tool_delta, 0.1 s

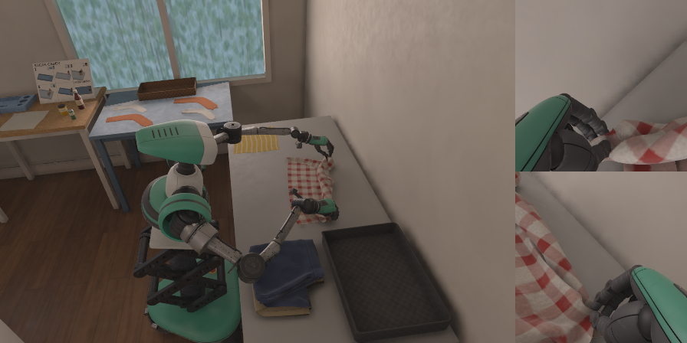R 244 1132 1086, 24 96 13, 86 -27 44, 0, tips 19 46 122, 23 60 126, 4 60 125, -13 54 122, -27 55 109. L 310 1123 1529, 43 90 -5, -89 43 13, 0, tips 17 -47 121, 22 -60 126, 4 -59 125, -13 -54 122, -27 -56 110. Base. Camera 1173, -4 62 78, 100 6 0

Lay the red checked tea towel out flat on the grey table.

R500499500500500500520t497478502i498511499m500512499r500520500l499516501 L500500500500500500521t499523503i499488500m500488500r500480500l499484501 B500500500
